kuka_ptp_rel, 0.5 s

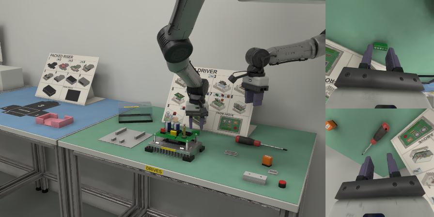R joints 34 34 -85 110 -143 81 -19, 310 -111 1032, 0 0 -100, 99 11 0, 35. L joints 41 6 -86 46 51 -57 28, 471 56 897, 0 0 -100, 38 93 0, 35. Torso joints 691. Base. Camera -701 651 1349, 90 -34 -28, -35 -94 1

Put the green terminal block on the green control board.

L: PTP_REL {A1 -1.22, A2 -5.03, A3 1.14, A4 -11.85, A5 1.87, A6 4.68, A7 -6.89}
L: GRIP(49.9)
